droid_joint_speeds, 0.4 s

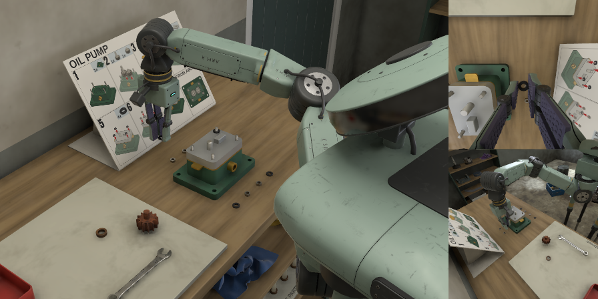R joints 48 116 -83 80 -65 100 -67, 772 -35 119, 0 0 -100, 98 22 0, 16. Torso joints 582. Base. Camera -154 598 848, 61 -55 -57, -67 -75 1

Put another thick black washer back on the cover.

[0.45, -0.07, 0.34, 0.47, 0.03, 0.11, 0.12, 1.00, -0.001, 0.000, 0.000, 0.000]
